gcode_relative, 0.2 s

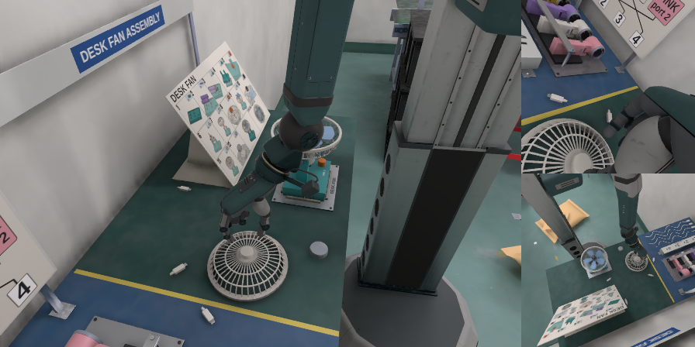R 313 -472 106, 6 2 -100, 36 -93 0, 29, tips 15 17 124, 15 77 126, 6 43 74. Base. Camera 728 -350 608, -76 -16 -63, -17 98 -4

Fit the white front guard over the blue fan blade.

G91 G1 X-0.8 Y-0.7 Z-21.4 A0.0 B0.0 C0.0 S28.5
